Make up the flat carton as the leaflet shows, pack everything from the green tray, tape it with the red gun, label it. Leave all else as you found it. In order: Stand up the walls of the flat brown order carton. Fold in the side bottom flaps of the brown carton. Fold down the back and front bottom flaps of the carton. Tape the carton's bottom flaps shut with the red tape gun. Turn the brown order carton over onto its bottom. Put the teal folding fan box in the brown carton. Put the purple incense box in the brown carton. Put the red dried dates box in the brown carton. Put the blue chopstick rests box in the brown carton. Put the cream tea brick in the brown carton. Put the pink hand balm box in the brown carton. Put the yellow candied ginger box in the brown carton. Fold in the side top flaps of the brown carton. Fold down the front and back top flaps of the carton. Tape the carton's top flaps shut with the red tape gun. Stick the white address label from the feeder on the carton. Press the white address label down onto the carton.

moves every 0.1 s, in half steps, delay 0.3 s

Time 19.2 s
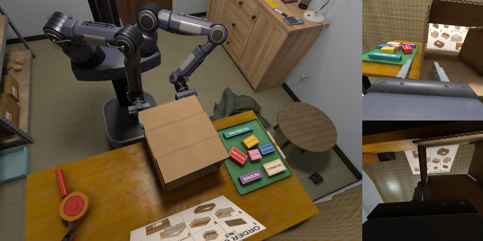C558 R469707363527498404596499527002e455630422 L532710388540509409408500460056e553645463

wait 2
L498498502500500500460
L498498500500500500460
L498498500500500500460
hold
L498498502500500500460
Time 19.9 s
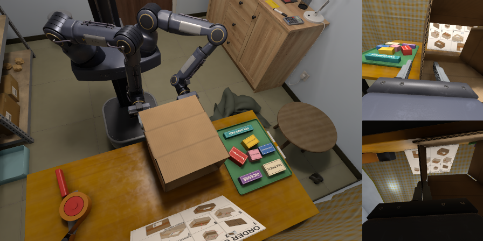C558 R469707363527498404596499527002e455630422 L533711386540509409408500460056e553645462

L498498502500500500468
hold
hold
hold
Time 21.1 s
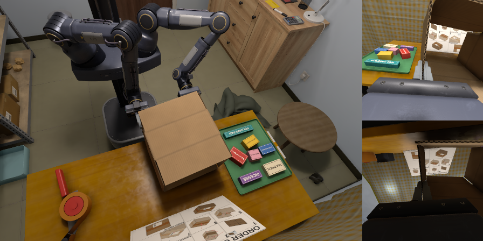C558 R466702362533506406594500533002e453620420 L533695385533517407406500466003e551622465

R485456491514488505500 L486392469508514506500
R485458491514486505500 L486396469508514506500
R485458491516486505500 L486400461508516508500
R485460489518488505500 L483404451508516508500
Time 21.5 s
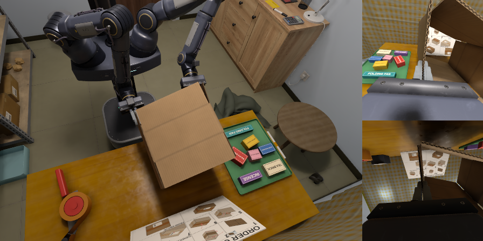C558 R464693360542516411591499542002e446606419 L531672379522528407403497476003e538591473

R485462487518488505500 L479406445508516508500
R485464489518486505500 L477412443509516510500
R485462487518486505500 L477416437509516510500
R487462487520486505500 L476422431511514511500
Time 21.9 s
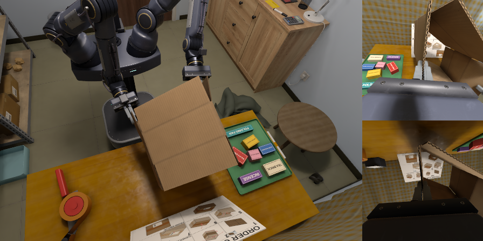C558 R461684357550528418586495551002e434590416 L527652369510538408401492486003e524576480

R487456483524488507500 L482430427515514513500
R487450481528490509500 L494444426519512513500
R489444479531494510500 L515470439523508515500
R493444476533494514500 L530496458523504517500
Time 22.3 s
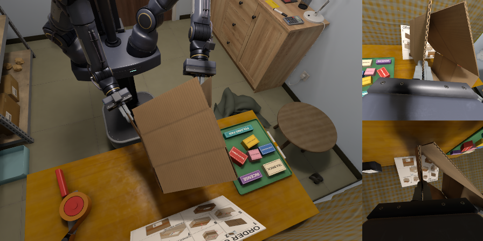C558 R459677355556539427582489557003e421579414 L524637356498548412401485494003e524575480

R495444472535496516500 L545522480525504517500
R495450472535500516500 L546538494529504515500
R499456472535502516500 L536544504531500510500
R500462470533502516500 L527544513532496506500
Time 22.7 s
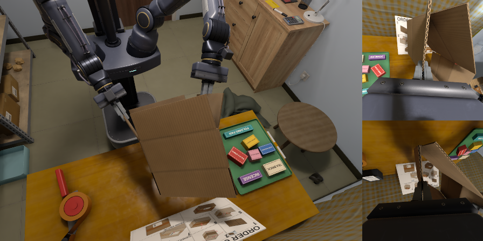C558 R457664348554560440581482556003e397566417 L528633345488565425404474494003e530583468

R503472472531504518500 L513542517534494500500
R505478474527504521500 L503540520534494498500
R509484474525504521500 L495536522534494496500
R509490472525506521500 L489536527534494494500
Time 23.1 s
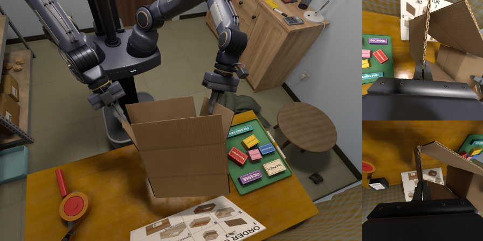C558 R458655341543579457585480548002e387565416 L536643346483581444406470485003e533591458

R508496470525504521500 L481532527534494494500
R508500468525504523500 L477532527536496494500
R510508467525504523500 L475532523536498492500
R510516467523502521500 L475532515536498492500
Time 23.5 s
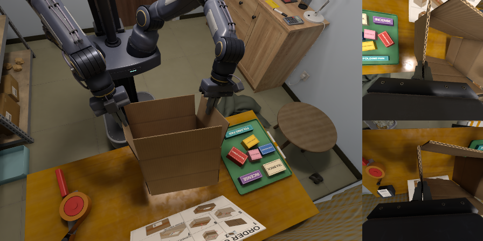C558 R460652333524594475591487539002e399573406 L534653352489595470406480471003e528591447

R509520472521500517500 L482526497530498494500
R507520474517500515500 L489522483526500495500
R507518478515502513500 L491520478522500495500
R501510488508500508500 L493512488514500497500
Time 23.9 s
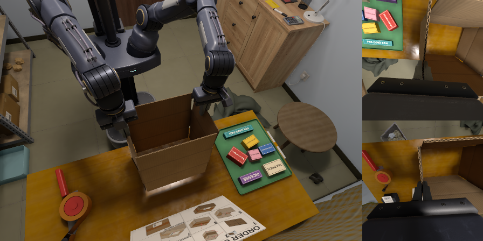C558 R462656326507600493593496536002e412589394 L530660354495600496406494465003e522596434

R500502500
hold
hold
hold
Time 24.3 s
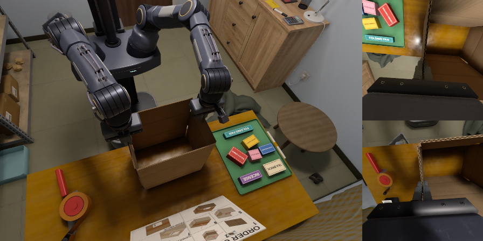C558 R464658322500600500594500535002e418603387 L529663351497600506406499465003e518602425

hold
R498498502500500498540 L496502502504500500540
R498500504500500500540 L496502502504500500540
R498500502500500500540 L496502504504500500540
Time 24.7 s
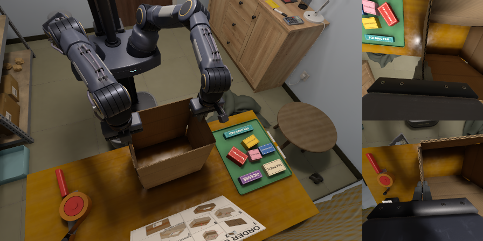C558 R464658323500600500594500535002e418603387 L529663351497600506406499465003e518602425

R498498502500500498540 L496502504502500500540
R496498502500500498540 L496502504502500500540
R496498502500500500533 L498498504502500500540
L498496502502500500540
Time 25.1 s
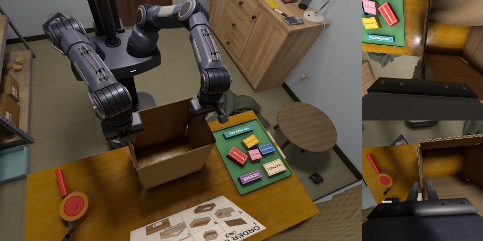C558 R464659323500600500594500535030e419603387 L529663351497600507406500465013e517603424

L498498502500500500540
L498498502500500500540
R496498504 L498498502500500500539
hold
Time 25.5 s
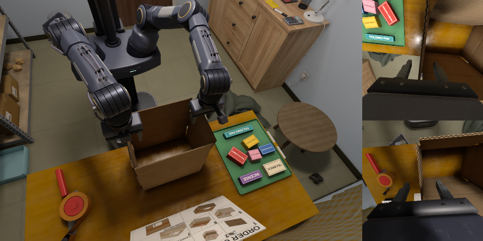C558 R464659322500600500594500535070e418604387 L529663351497600508406500465071e517603424

hold
hold
hold
hold
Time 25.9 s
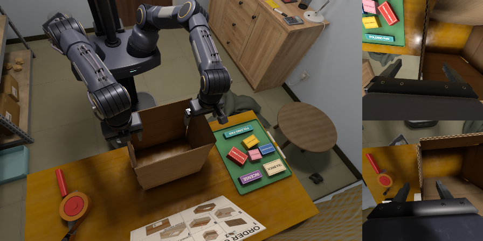C558 R464658323500600500594500535070e418603387 L529663351497600508406500465110e517603424

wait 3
R491482515500504496500 L497474510498496502500
R482452537499512490500 L491430520494490504500
R474438547501520486500 L491414528492482508500
R474458537509524485500 L498438532495474514500
R477482519515526485500 L507472526499470520500
R478494509517528485500 L509488522503470524500
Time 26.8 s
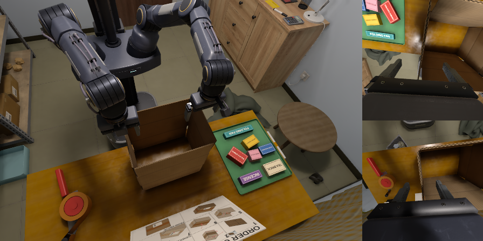C558 R462652327505600500596495529070e414595391 L528654353495600505408497460110e517599427

R478494509517528485500 L507492522503470524500
R477492511517528485500 L507494524503470524500
R478494509517526485500 L509496522503470522500
R480498505519526485500 L511498517503470524500
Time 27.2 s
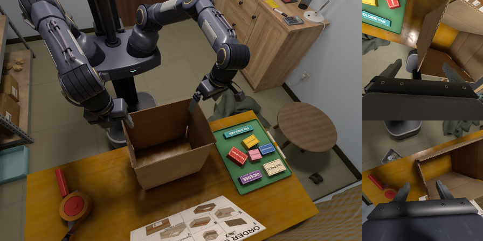C558 R456648332518598510598481505070e403585393 L530648359476597502423482438110e522596434

R480502503521526485500 L509502514505472524500
R482504501521524487500 L511508511507472524500
R484506499521524487500 L513508511507472526500
R484508499521524487500 L513508509507472526500
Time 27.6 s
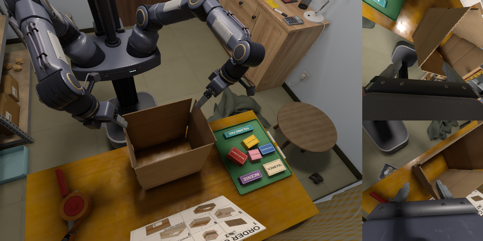C558 R452648333532593518594471482070e396584391 L532648363459591497443472422110e528599437

R484508499521524487500 L510508507507474524500
R482508497521524487500 L511508509507474524500
R482508497521524487500 L510510507509472526500
R482508497523524487500 L508510506511472525500
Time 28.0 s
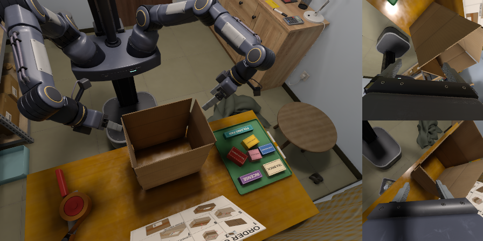C558 R449650332545585526585467460070e391586388 L535650364444582492467469411110e533604439

R480510493523524487500 L502514502511472523500
R475512489523524489500 L498514500513474521500
R471514485526524493500 L496516498515474523500
R469514484526522493500 L496518496515474523500e516532505
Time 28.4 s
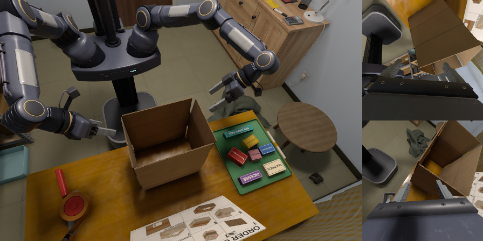C558 R446651331557577530574468441070e386588385 L538652365433573486489471405110e536609441

R469516482526524493500 L496518496515474523500e516530509
R469516482526524493500 L496516498515476523500
R467516480526522493500 L496516498515474523500
R467514480526522493500 L496516496515474521500
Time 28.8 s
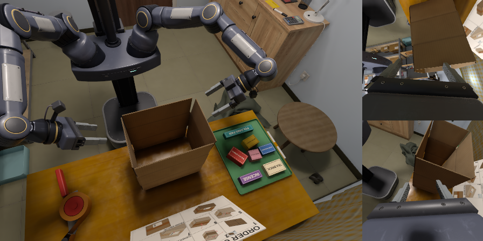C558 R440655327567567533560477424070e381592381 L537656364424562479513483402110e540614443

R467516480526524493500 L498512496511480517500
R467516480526522493500
R475512485520516495500 L498500502
R488504495510508497500
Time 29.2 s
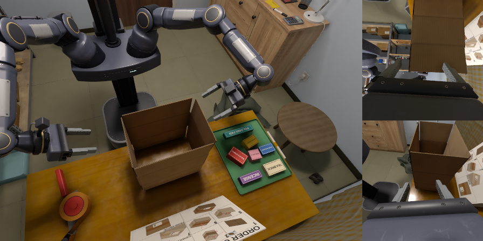C558 R433658322576556532544491411070e376599377 L537660363419551471533498406110e543617446

R498500502 L498498504500500500500
hold
hold
R498498502
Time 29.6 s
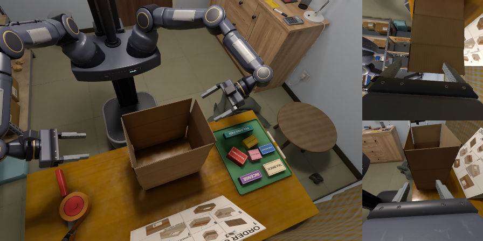C558 R429661319581550531535501406070e372604374 L537660363419550469535500406110e543618447

hold
R498496504
hold
R498498504
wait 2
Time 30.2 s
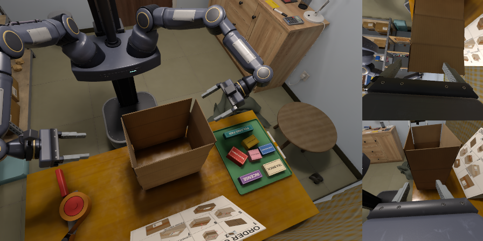C558 R429660320581550531535500406070e372603375 L537660363419550469535500406110e543618447

hold
B507505500
B519513500
B531521499
R506502498500500500500 B540526499
B545529499
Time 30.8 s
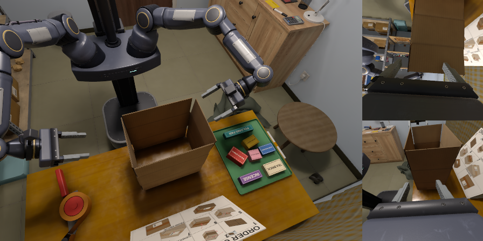C558 R430660319581550531535500406070e375603372 L538660362419550469535499406110e547618444

B546531499
B541528499
B536524500
B524516500
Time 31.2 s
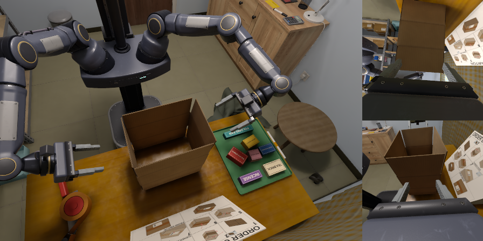C558 R448661305581550530535500406070e393603359 L556661347419550470535500406110e565618430

B512508500
L492496504
hold
hold
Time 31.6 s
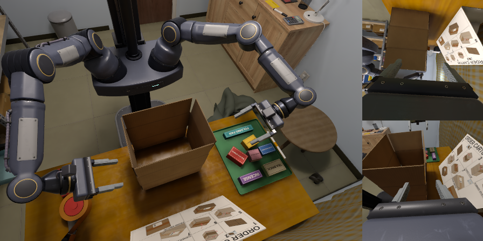C558 R461661295581550530535500406070e404602351 L570661338419550470535500406110e576618422

hold
hold
hold
hold
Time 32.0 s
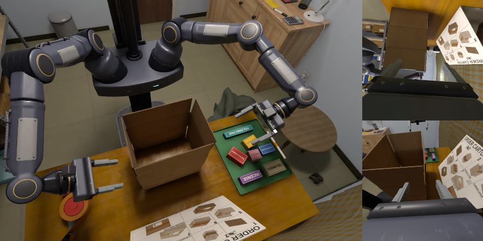C558 R460660296581550530535500406070e404603351 L569660338419550470535500406110e576618422

R502498502 L459498484
R508500500 L422498468
R510500497 L404496461500502500500
R512500501500502500500 L410498463
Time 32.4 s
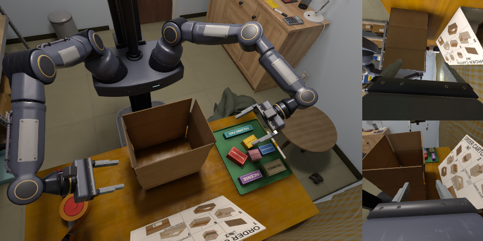C558 R461660295581550530535500406070e404603351 L569661338419550470535500406110e576618422

R526498509 L420498468
R543498516 L433498475
R551502519 L439502479
R551508521 L443508481
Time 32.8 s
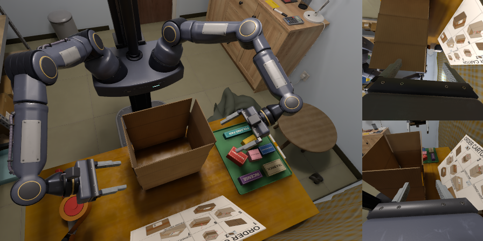C558 R463661295581550530534500406070e405603350 L551661330418550471534500406110e573613419

R549516521 L443516483
R547526522 L445524483e495516482
R543538520 L451538485
R539548516 L459550488
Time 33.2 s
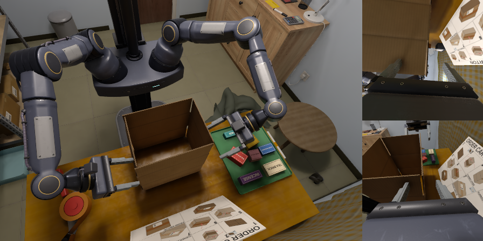C558 R475662299581550530534500406070e410601352 L536662324418550471534500406110e569611415

R525558511 L474562491
R512556505 L486564497
R502536502 L496542500
L500516502
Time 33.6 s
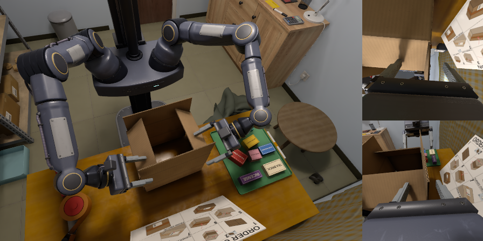C558 R484670302582549530535500406070e414605350 L526670321418549471534501406110e568616411

R498504502
hold
R498504500498500500460
R496502500498500500460
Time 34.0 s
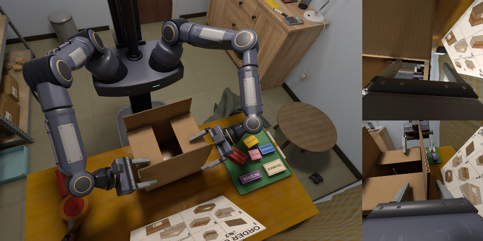C558 R485676303582549530534501406070e414607349 L525677320418549471534501406110e569619410

R496500500498500502460
hold
hold
hold
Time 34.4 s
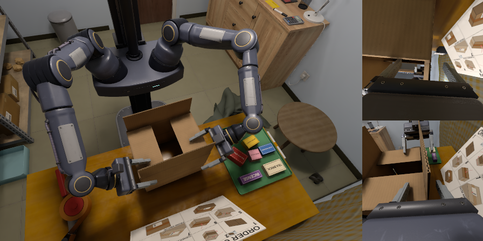C558 R485676303582549530534500406070e414606349 L525677320418549471534501406110e569619410

hold
R498502500500500500460
R498502502500500500460
R496502502498500500462
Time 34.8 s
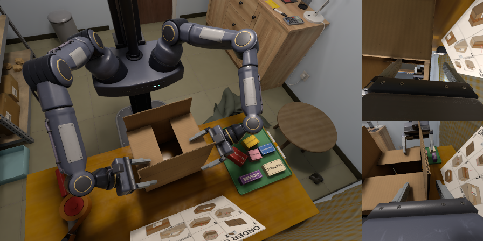C558 R485675303581550530534500406067e414606349 L525677320418549471534501406110e569619410

R496502500496500500500
R496504502486500495500
R496504502474502491500
R496504504467502490500
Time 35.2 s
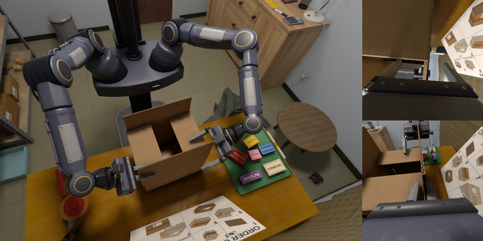C558 R485675303581550530534500406010e414606349 L525677320418549471534501406110e569619410

R496504504465502488500
R496504504465502488500
R496504502465502488500
R496504502463502488500
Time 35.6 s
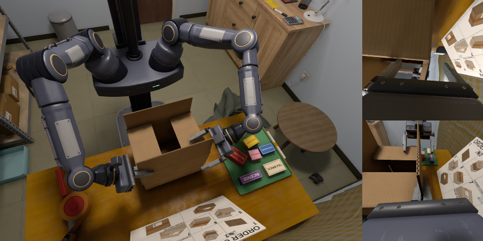C558 R485675303585549521534480408003e410602351 L525677320418549471534501406110e569619410

R496504502463502488500 L508498504
R496504502463502486500 L537480516
R496504502463502486500e472504499 L570460528
R496504502463502486500 L580446538500500496500
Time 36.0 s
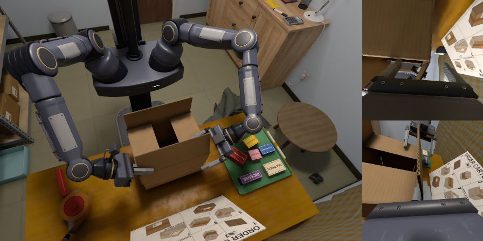C558 R485676304588545511532459415003e405600352 L525677320418549471534501406110e569619410

R498504502465502488500 L568440545502500492500
R496504500478502491500 L539434556505500482500
L509432566509500474500
L490430569510500469500
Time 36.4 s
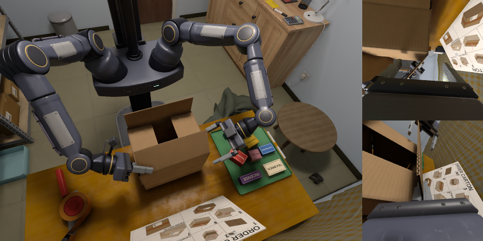C558 R485676304592538500527436428003e399600353 L537670325419550471534500406110e571615416

L480434569512502469500e457408554
L471440564510500467500e451418553
L465446558508498466500e445422551
L454460544504498466500
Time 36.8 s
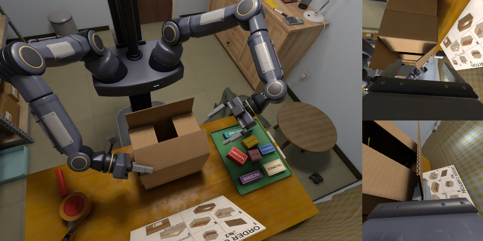C558 R484676304594535497524429434003e397601352 L540654340431568474534499406110e564590431

L444474531500498466500
L437486519498498466500
L431492512494496464500
L428498508492496466500
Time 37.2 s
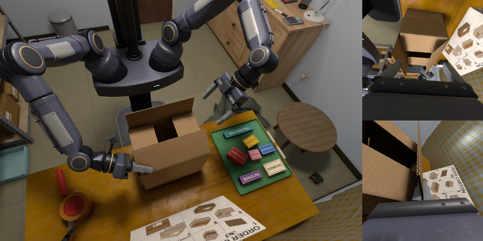C558 R484676304594535497524429434003e397601353 L532644351451584477535495407110e552575442

L430498506492496466500
L428498506492496466500
L432498506494496468500
L458498504497496480500
